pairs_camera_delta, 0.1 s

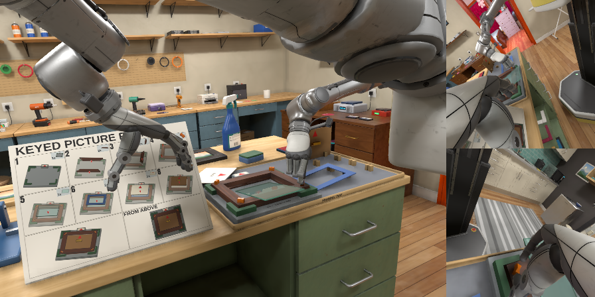R 236 98 898, 6 97 24, -37 24 -90, 14, tips 16 30 122, 18 72 124, 7 48 74, -11 45 66. L -135 57 577, 7 96 26, -79 21 -58, 104, tips 7 24 126, 25 -126 126, 7 -127 126, -12 -127 123. Base. Camera 1266, -7 -96 -26

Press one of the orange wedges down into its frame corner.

R: position x=-1 y=-9 z=-2 rotation rx=+0.0 ry=+0.0 rz=+0.0 grip=-1 thumb thumb_x=+0 thumb_y=+0 thumb_z=+0 index index_x=+0 index_y=+0 index_z=+0 middle middle_x=-1 middle_y=-1 middle_z=+6 ring ring_x=+0 ring_y=-1 ring_z=+5 | L: position x=+0 y=+0 z=+0 grip=-1 thumb thumb_x=+0 thumb_y=+1 thumb_z=+0 index index_x=+1 index_y=+0 index_z=-1 middle middle_x=+0 middle_y=+0 middle_z=+0 ring ring_x=+0 ring_y=-1 ring_z=+0 | base forward=+0 left=+0 turn_left=+0.0
